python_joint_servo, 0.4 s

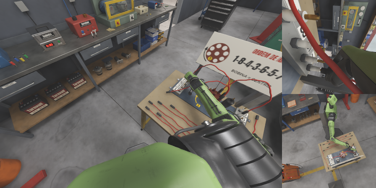R joints 2 48 74 -22 -14, 528 -618 102, 28 -81 -52, 95 30 5, 0, tips 14 43 122, 14 70 127, 7 44 69, -10 41 61. Torso joints 775. Base. Head -18 56. Camera 118 -18 698, 53 -18 -83, -31 -95 0
arm.servo_j([0.041, 0.837, 1.286, -0.391, -0.245])
arm.gripper.move(0.000)
arm.move_thumb(0.014, 0.043, 0.122)
arm.move_index(0.014, 0.070, 0.127)
arm.move_middle(0.007, 0.044, 0.069)
arm.move_ring(-0.010, 0.041, 0.061)
torso.move(0.775)
base.move(0.000, 0.000, 0.000)
head.move(-0.315, 0.977)

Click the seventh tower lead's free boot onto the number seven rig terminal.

arm.servo_j([0.023, 0.844, 1.272, -0.383, -0.239])
arm.gripper.move(0.001)
arm.move_thumb(0.016, 0.049, 0.120)
arm.move_index(0.018, 0.047, 0.121)
arm.move_middle(0.006, 0.044, 0.071)
